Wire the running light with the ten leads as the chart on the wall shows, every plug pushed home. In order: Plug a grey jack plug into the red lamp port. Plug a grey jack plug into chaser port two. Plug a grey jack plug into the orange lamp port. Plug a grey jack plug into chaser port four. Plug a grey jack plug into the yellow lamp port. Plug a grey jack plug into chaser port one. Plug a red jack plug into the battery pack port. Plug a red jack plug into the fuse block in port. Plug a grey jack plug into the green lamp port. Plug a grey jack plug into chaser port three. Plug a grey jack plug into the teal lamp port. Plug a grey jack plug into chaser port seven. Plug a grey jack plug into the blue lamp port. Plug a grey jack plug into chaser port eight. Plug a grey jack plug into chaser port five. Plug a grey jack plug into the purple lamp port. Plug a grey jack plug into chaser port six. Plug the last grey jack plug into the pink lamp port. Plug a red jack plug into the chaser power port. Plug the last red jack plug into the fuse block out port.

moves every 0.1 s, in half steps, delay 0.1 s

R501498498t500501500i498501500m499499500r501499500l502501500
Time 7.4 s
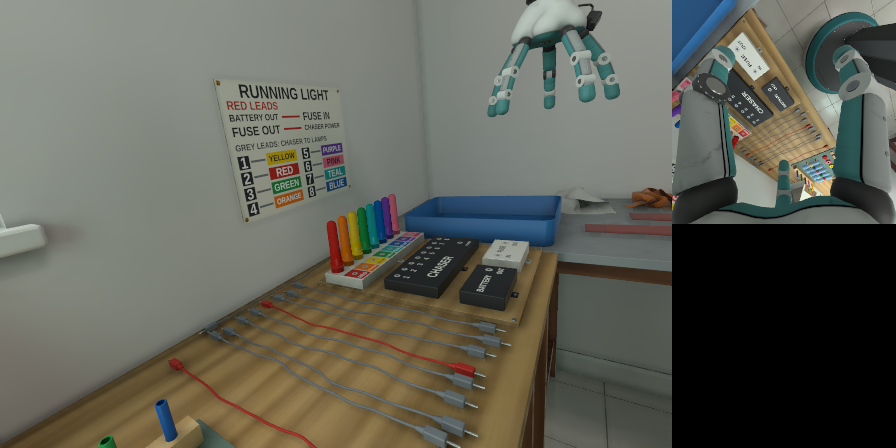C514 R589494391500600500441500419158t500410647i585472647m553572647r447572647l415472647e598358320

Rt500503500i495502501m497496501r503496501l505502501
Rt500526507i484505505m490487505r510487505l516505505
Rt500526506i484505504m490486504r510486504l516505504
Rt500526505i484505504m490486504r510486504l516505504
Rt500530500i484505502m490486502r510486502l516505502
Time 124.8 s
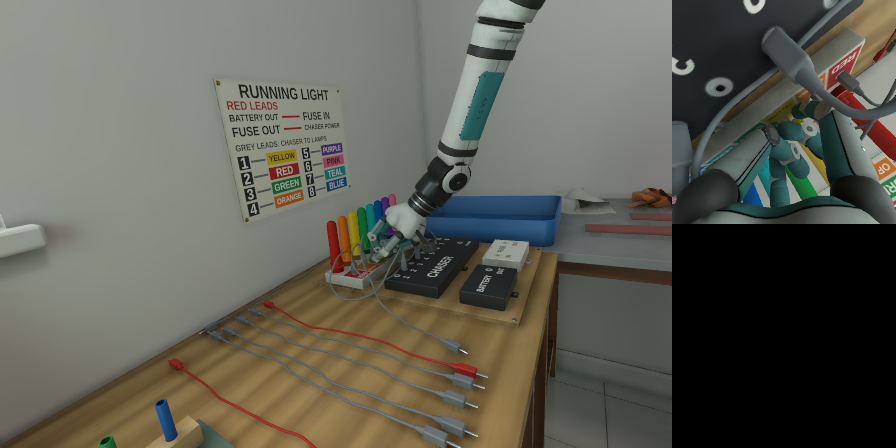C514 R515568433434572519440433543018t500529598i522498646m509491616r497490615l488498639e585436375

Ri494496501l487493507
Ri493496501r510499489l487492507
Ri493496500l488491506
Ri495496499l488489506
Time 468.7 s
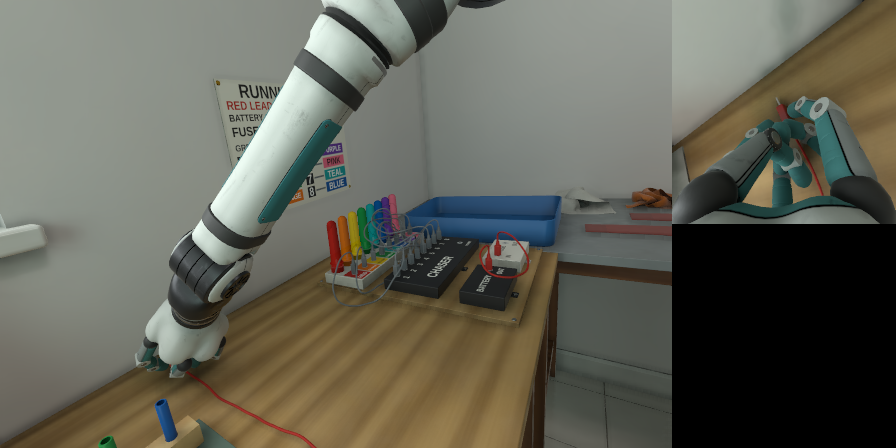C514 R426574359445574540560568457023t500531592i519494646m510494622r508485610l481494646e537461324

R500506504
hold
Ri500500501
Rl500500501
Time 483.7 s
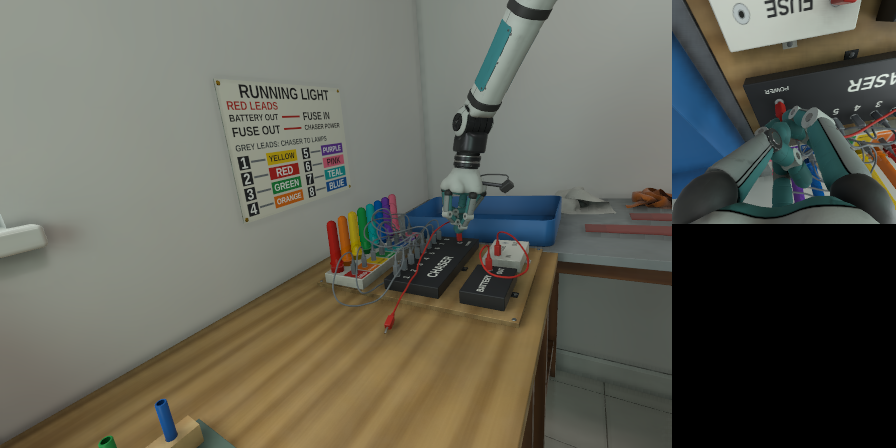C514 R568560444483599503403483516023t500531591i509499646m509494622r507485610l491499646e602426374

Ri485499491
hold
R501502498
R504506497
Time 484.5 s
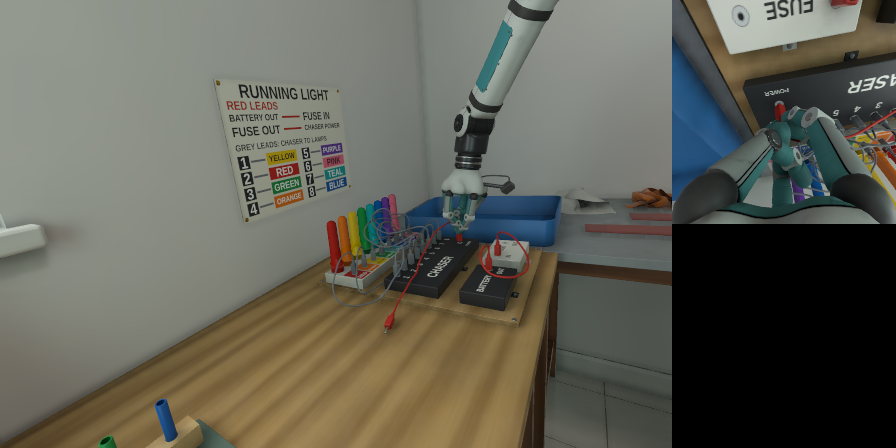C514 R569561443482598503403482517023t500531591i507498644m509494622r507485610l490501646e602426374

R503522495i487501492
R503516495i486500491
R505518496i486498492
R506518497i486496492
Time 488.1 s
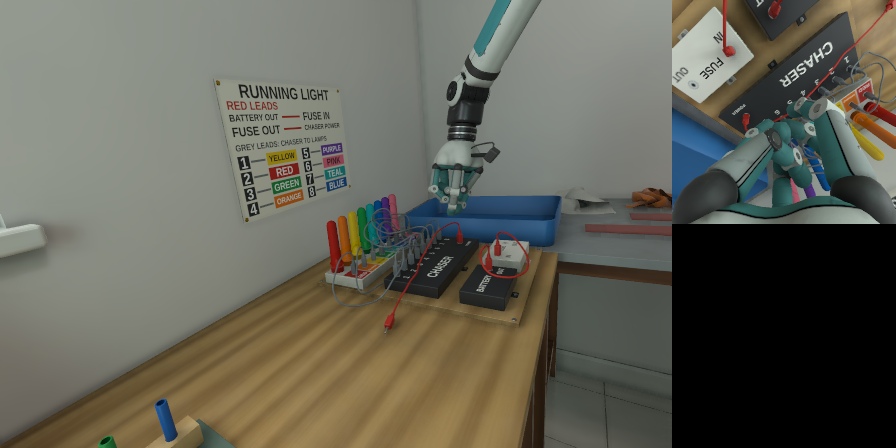C514 R558543426478597490424489564023t500531591i519494647m510494622r507485610l481494646e602416362

R436496422468552496500
R433504422467552493500
R433510422468552492500
R435516423468550492500
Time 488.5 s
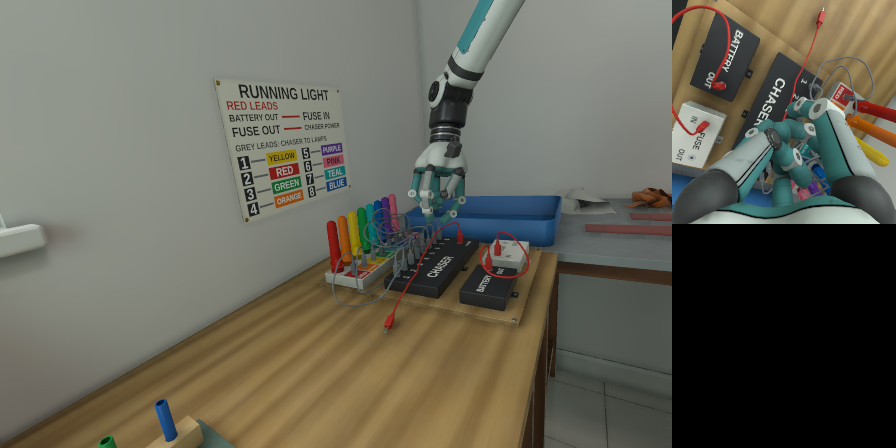C514 R544543409475594477454510588024t500531592i519494647m510494622r508485610l481494646e597415358

R436524424467550489500
R435532428468548487500
R435538431467548485500
R438546434467548485500
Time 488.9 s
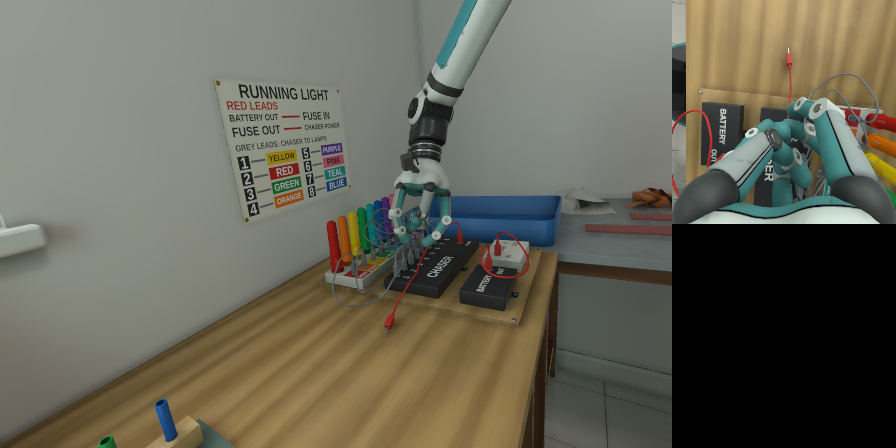C514 R529549393473590465490534594023t500531591i519494647m510494622r507485610l481494646e589418358

R442556439468546483500
R450564450469542481500
R460570460471538482500
R477564476478530486500
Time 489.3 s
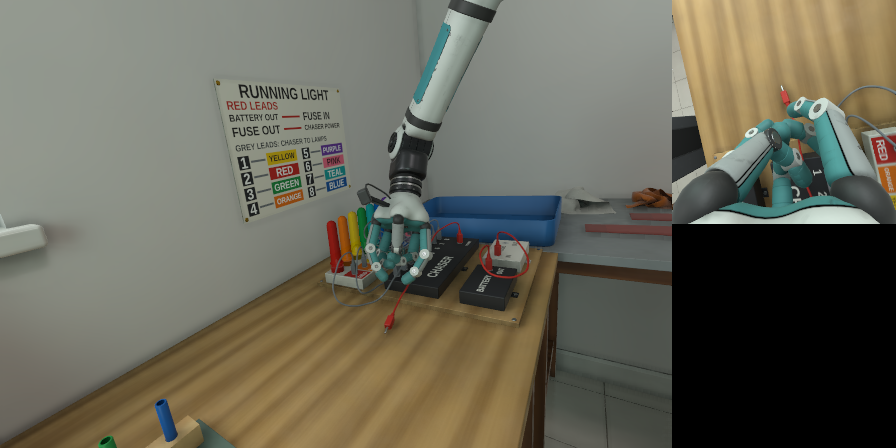C514 R516563379472583452530555578024t500531592i519494647m510494622r508485610l481494646e576430363

R489552487487520491500
R497532496493510496500
R501514498498504499500
R503502499500502500500
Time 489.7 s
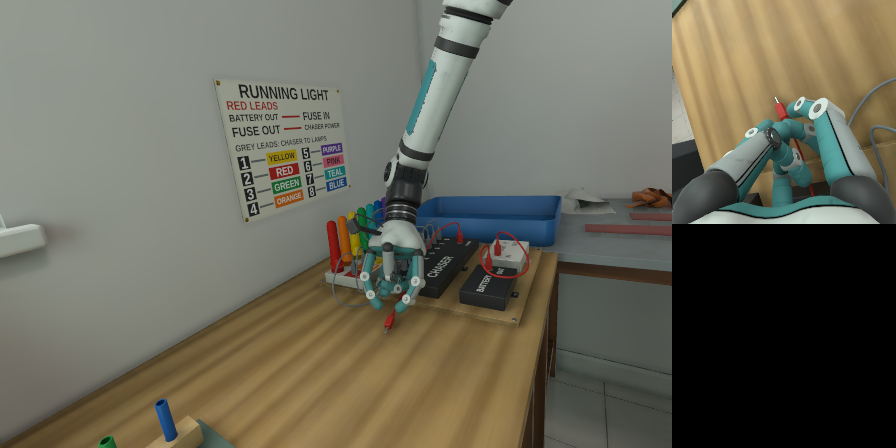C514 R514571378472581449540558571023t500531591i519494647m510494622r507485610l481494646e572436366

hold
R502498501
hold
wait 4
R504500502
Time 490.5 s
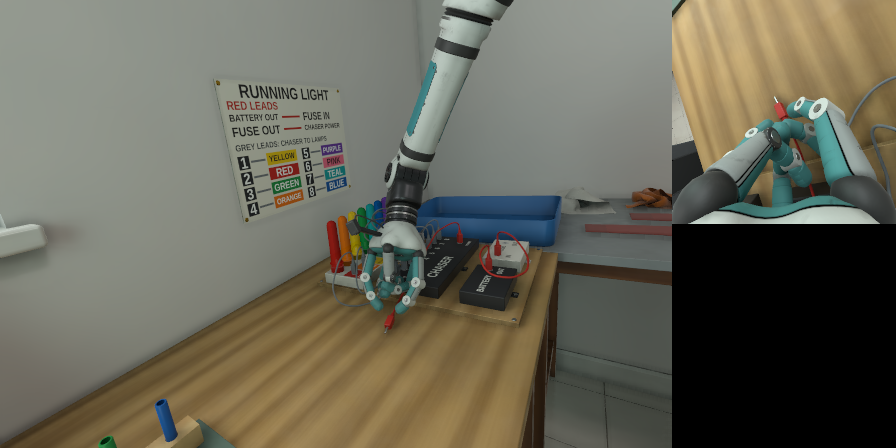C514 R514571378472582449540558571024t500531592i519494647m510494622r508485610l481494646e572436366

hold
hold
hold
R500504496
R501512494500498500500
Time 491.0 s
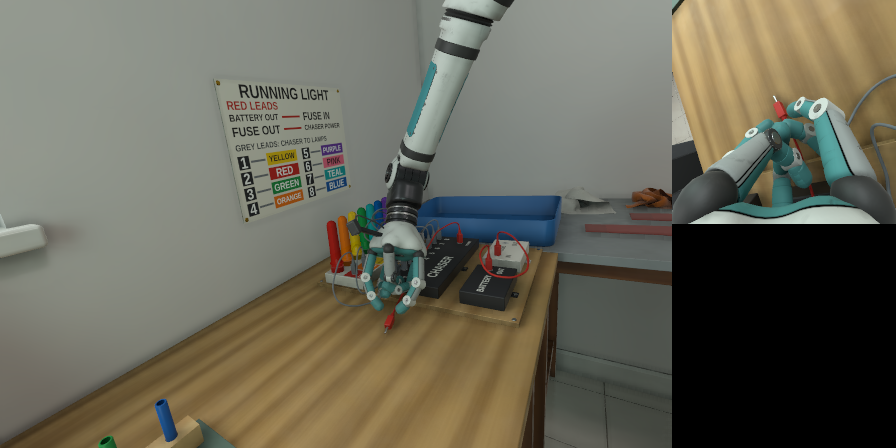C514 R515571378472582449540558571023t500531591i519494647m510494622r507485610l481494646e572437366

R500518491
R500520491499496502500
R499514493
R500506496
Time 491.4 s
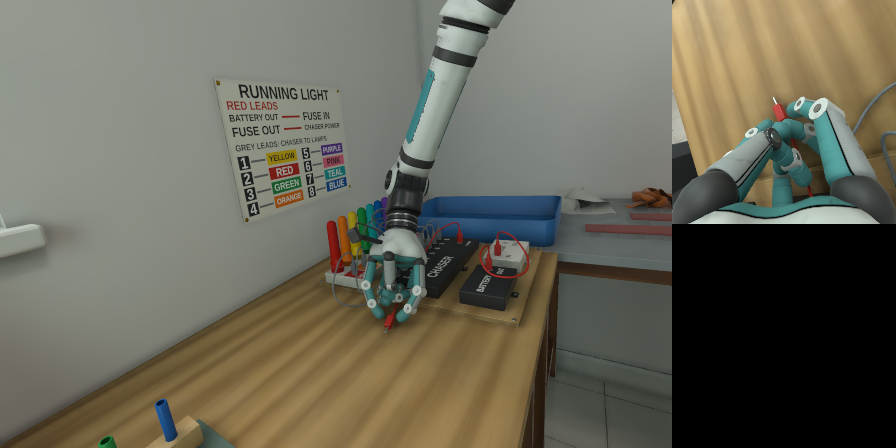C514 R514575376472581449538558572024t500531592i519494647m510494622r508485610l481494646e571439367

R501502498
hold
hold
hold
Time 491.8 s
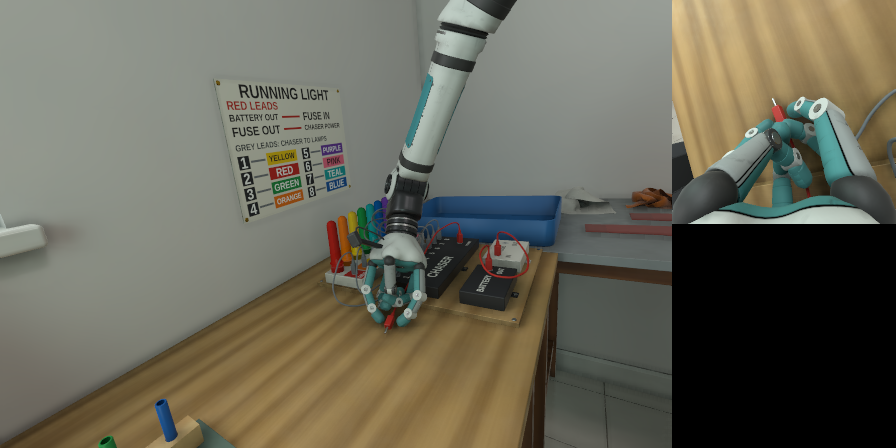C514 R514576376472581448538559572024t500531592i519494647m510494622r508485610l481494646e570440367

Ri491503497l508503498
Ri486505493l513504494
Ri487505492l513504493
Ri487504491l513504492
Ri487503491l513503491
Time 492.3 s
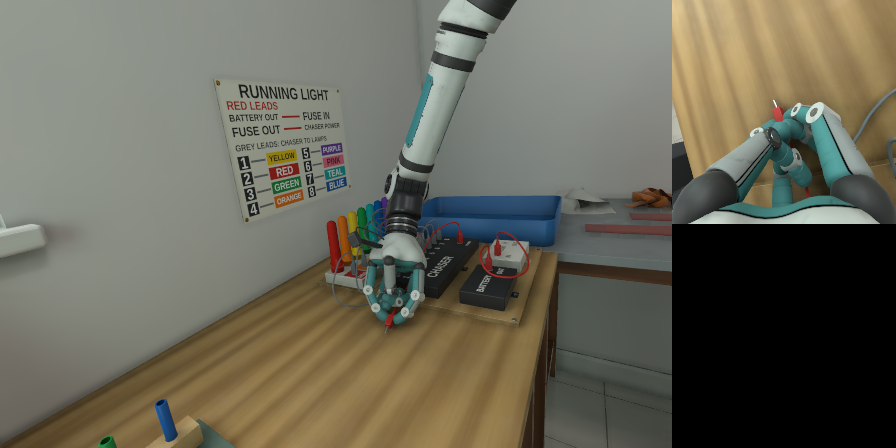C514 R514576376472581448538559572024t500531592i511498643m510494622r508485610l488497643e570440367

Ri486501491
hold
hold
hold
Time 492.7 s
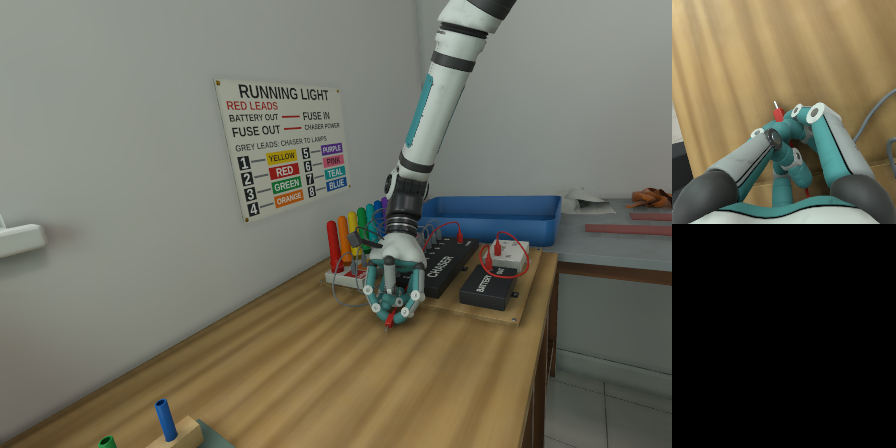C514 R514576376472581448538559572023t500531591i510499642m510494622r507485610l488498643e570440367

R510490494
R524478486
R548458478
R571440475
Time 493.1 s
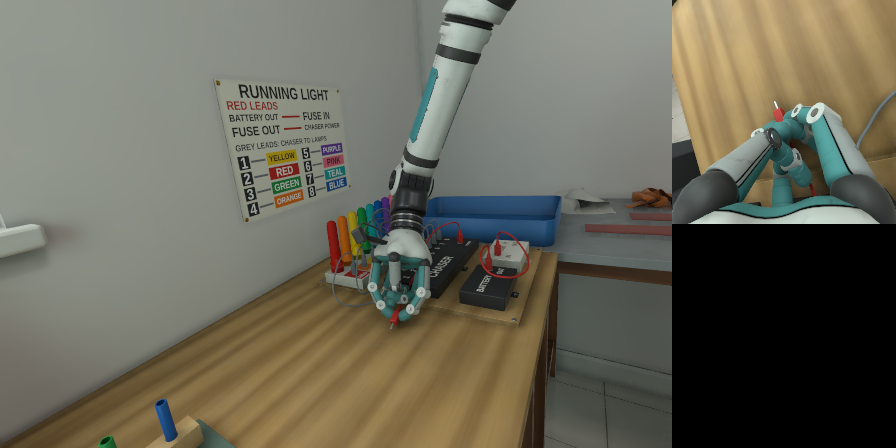C514 R517573374472581449538558572024t500531592i510499642m510494622r508485610l488498643e571437366

R586424485
R589418500500498500500
R582418524501490507500
R574424545505480516500
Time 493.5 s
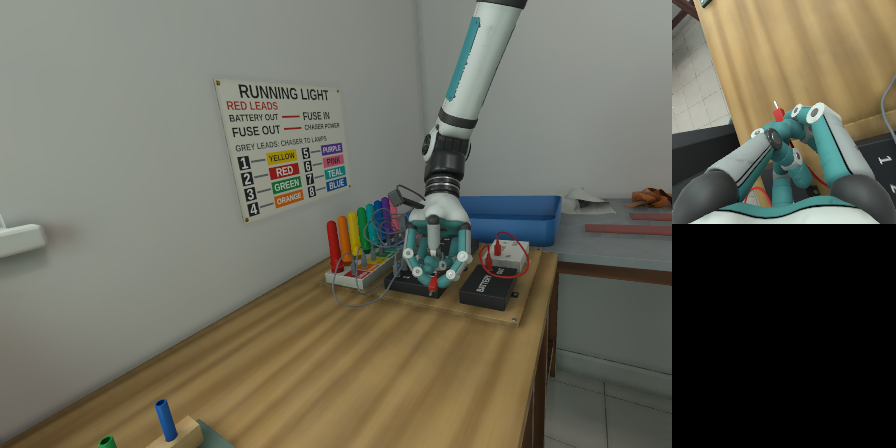C514 R535557372472581449537558573023t500531591i510499642m510494622r507485610l488498643e584422360

R564434562510468528500
R554444573516458538500
R544456579523454542500
R537464582526454544500
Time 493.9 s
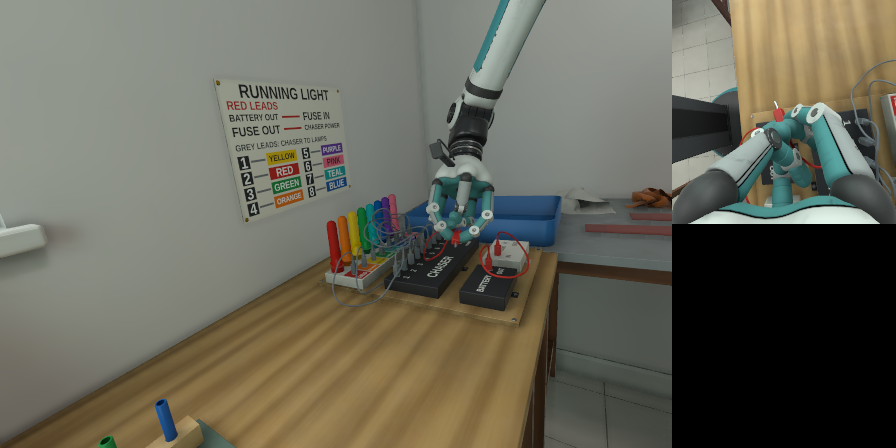C514 R548543388465579449498553585024t500531592i510499642m510494622r508485610l488498643e599416360

R535470583531454544500
R532476583536454542500
R530482583543454542500
R530488583547454539500
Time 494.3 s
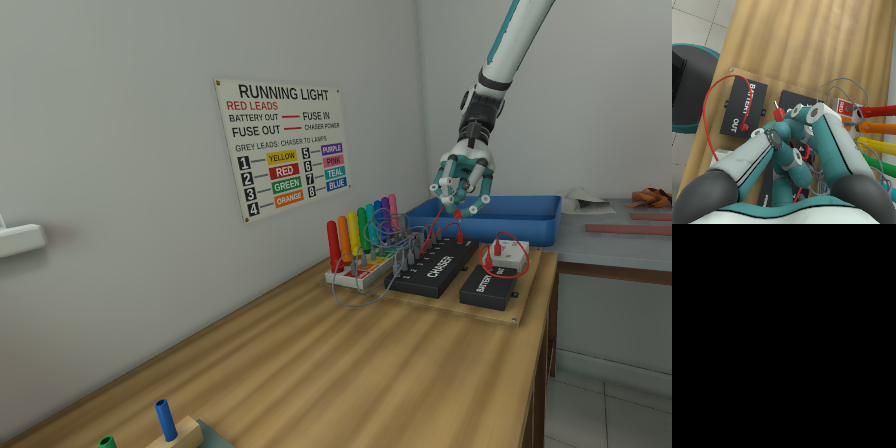C514 R555538407455578456455522586023t500531591i510499642m510494622r507485610l488498643e605417365

R532494579552454535500
R531498576556454531500
R536504572562452525500
R542512566566452518500
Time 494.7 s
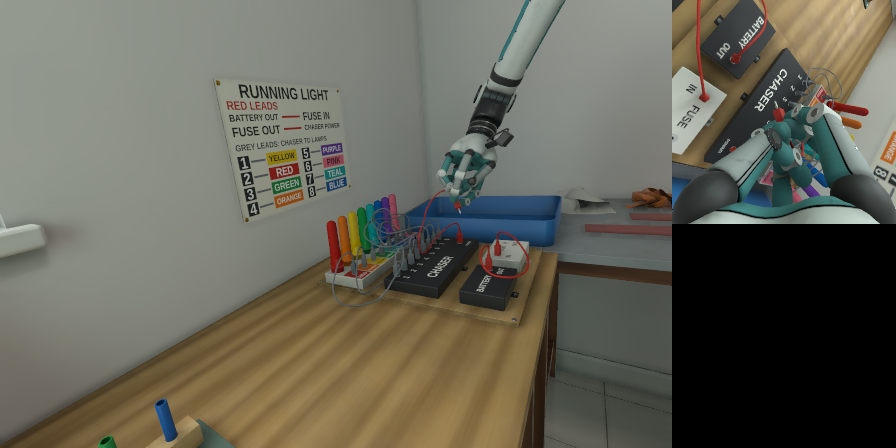C514 R560538422450581470430482569024t500531592i510499642m510494622r508485610l488498643e608418367

R546520557567452511500
R554528548566452504500
R564536533562454495500
R574546515556460489500
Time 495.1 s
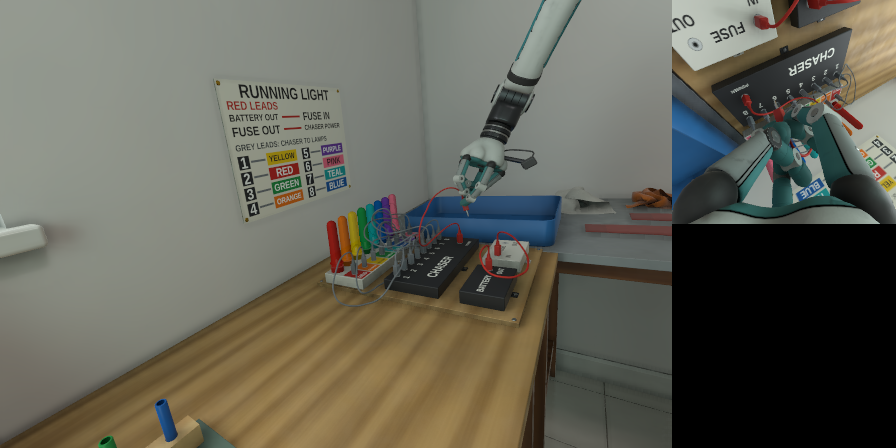C514 R573544435452587495413453518023t500531591i510499642m510494622r507485610l488498643e614418367

R583554495536476492500
R583556477516490495500
R565550472
R544538474
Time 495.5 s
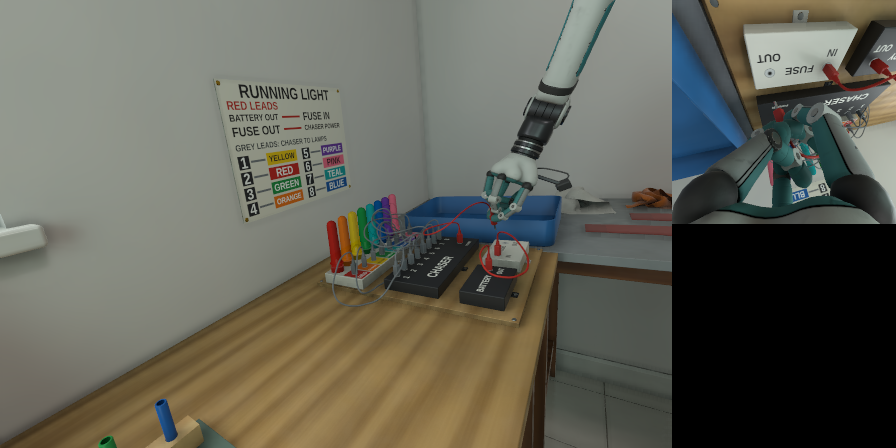C514 R588555434455589505411455500024t500531592i510499642m510494622r508485610l488498643e618418368

R521524482
R507512490
R502504496
hold
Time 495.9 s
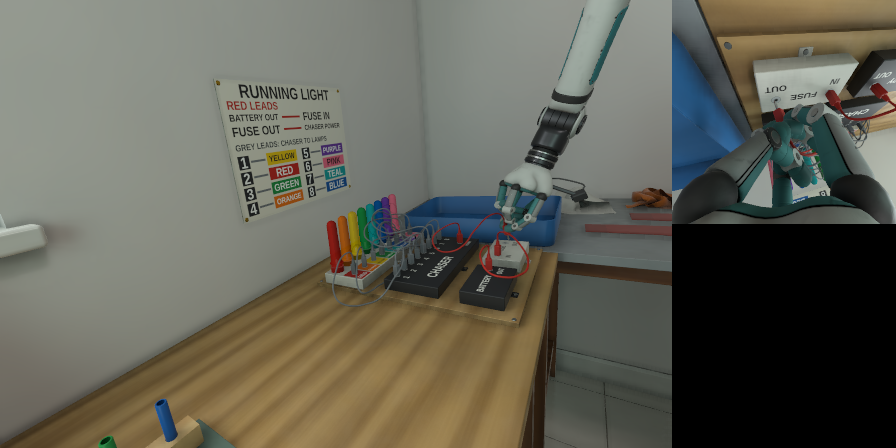C514 R592560431455589505411455500024t500531592i510499642m510494622r508485610l488498643e621420370

hold
hold
hold
hold
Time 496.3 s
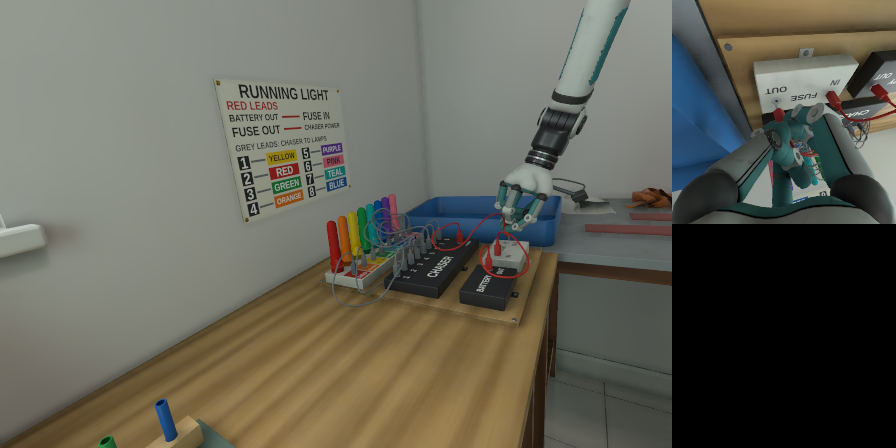C514 R592560431455589505411455500023t500531591i510499642m510494622r507485610l488498643e621420370

hold
R499498497
hold
R499498497
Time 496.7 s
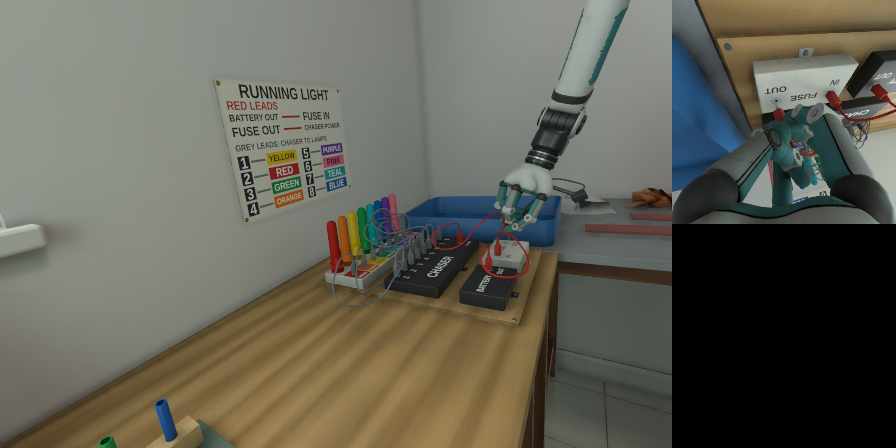C514 R592560431455589505411455500024t500531592i510499642m510494622r508485610l488498643e621420370

hold
hold
R498498499499512502500
R498498499499522502500
R496500498497526501500
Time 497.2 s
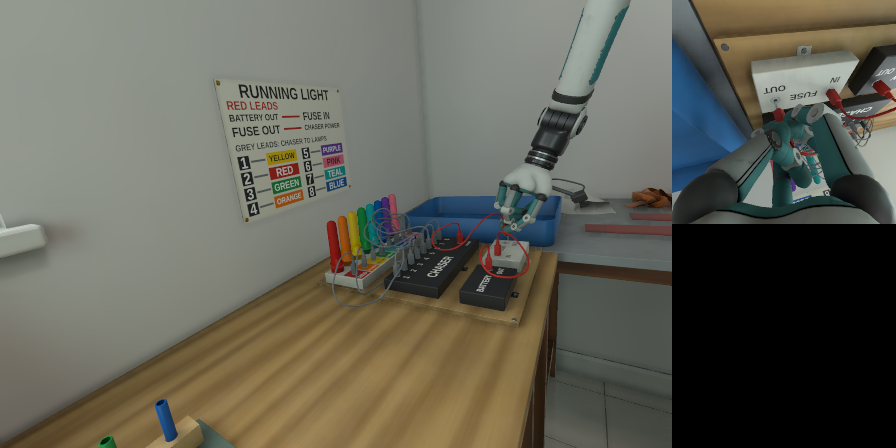C514 R592560431455589508411455508023t500531591i510499642m510494622r507485610l488498643e621419369

R496502500500524500500
R496504500500516500500
R496504500
R496504503
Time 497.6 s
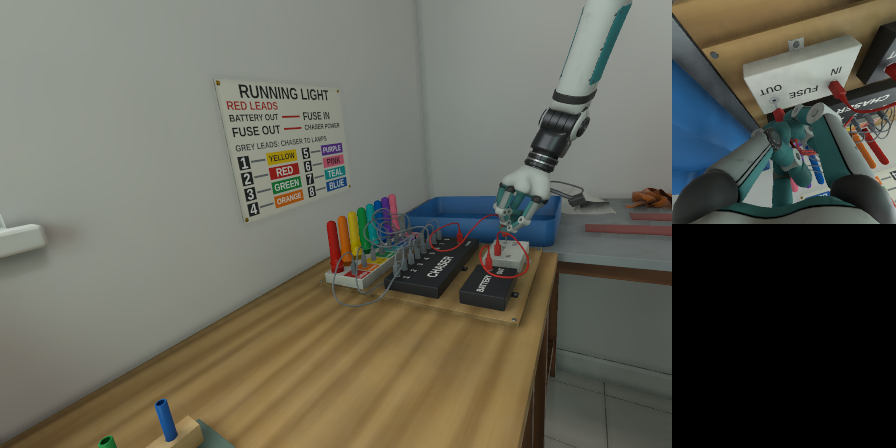C514 R591561431456589512413455519024t500531592i510499642m510494622r508485610l488498643e620419369

R496504503
R496504500
R496502500
R501502498503500504500
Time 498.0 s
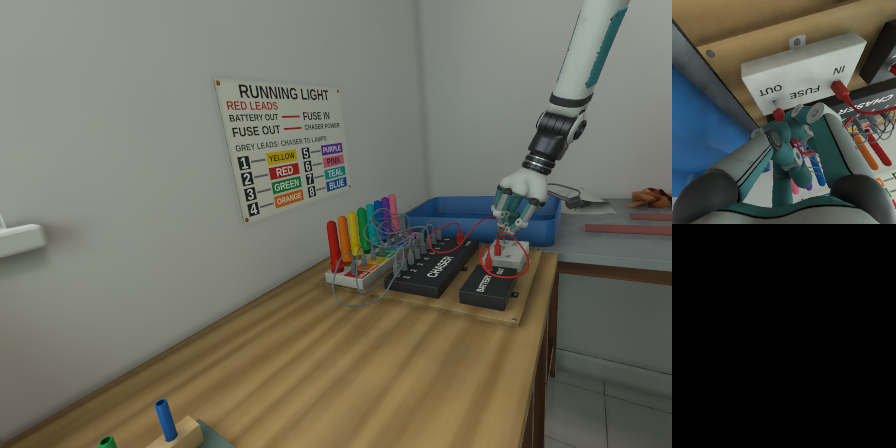C514 R590562432457589512413455519023t500531591i510499642m510494622r507485610l488498643e619420370

R506502497502500508500
R509502496501500510500
R511502497503500511500
R509502496503500511500
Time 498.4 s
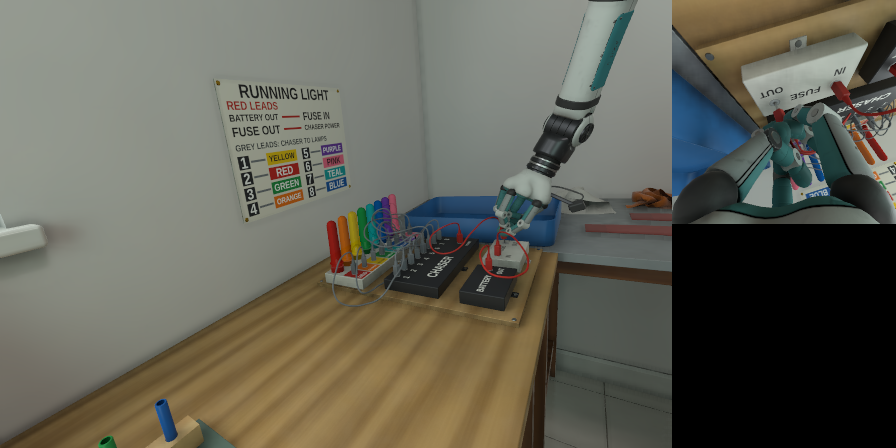C514 R591562432452586514415450518024t500531592i510499642m510494622r508485610l488499642e621420371

R507502495502500508500
hold
hold
hold
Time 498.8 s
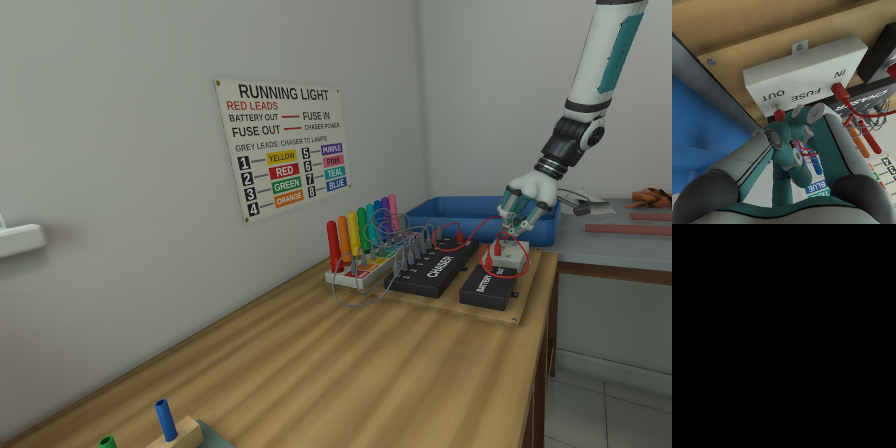C514 R592562431448584515418446517023t500531591i510499642m510494622r507485610l488500642e623421372

hold
R501504498
R501508498
R501510498
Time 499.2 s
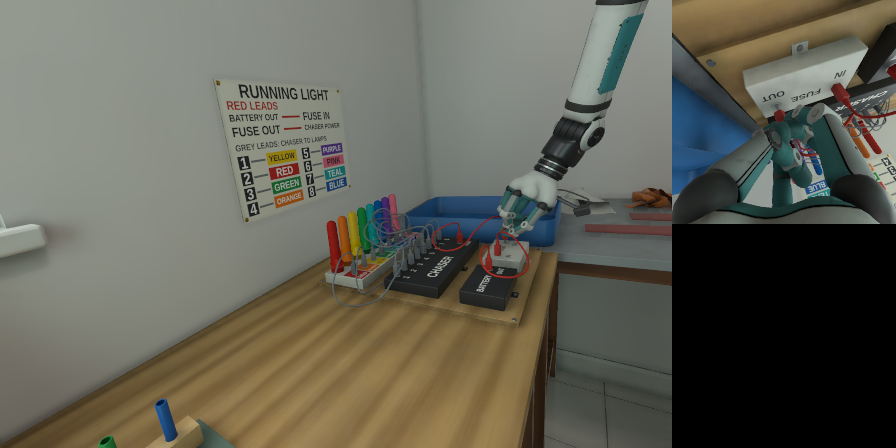C514 R592563431447584515418446517024t500531592i510500642m510494622r508485610l488500642e623421372

R501512498
R501510498
R501508498
hold
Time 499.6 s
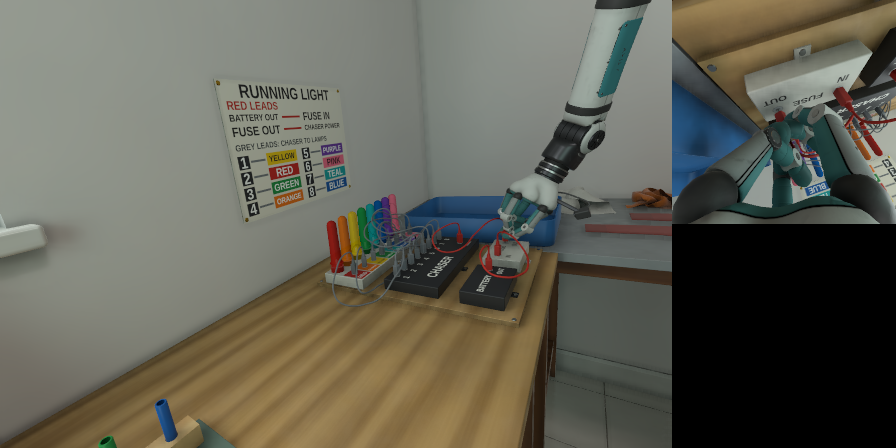C514 R592564431447584515418445517023t500531591i510501641m510494622r507485610l488501641e624422373

hold
hold
Ri506497500l494497500
hold
Ri506496500l494496500
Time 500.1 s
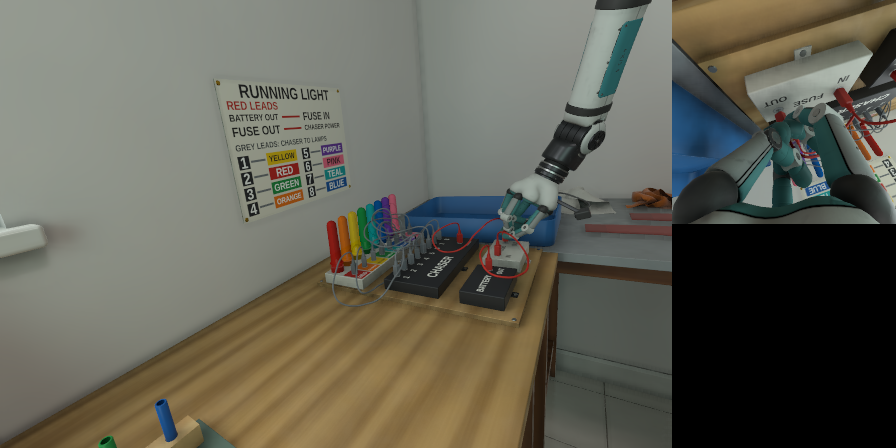C514 R592565431448584515418446517024t500531592i513499641m510494622r508485610l485500641e624423373

R500500500i506498500l494497500
Ri507496503l493496503
Ri504497504l498497504
Ri499498503l502498502
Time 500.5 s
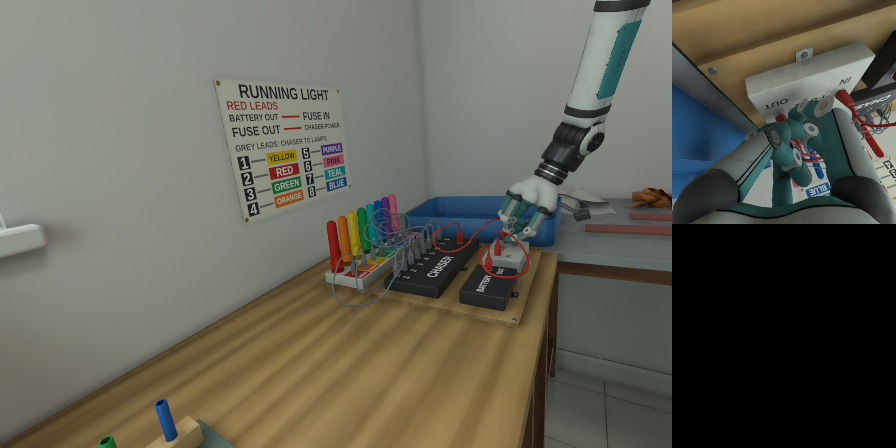C514 R592565431448584515418446517023t500531591i520496643m510494622r507485610l478496643e624423374

Ri498499502l504499502
Ri499499502l501499502
hold
hold
R498494499498500492500i500500501
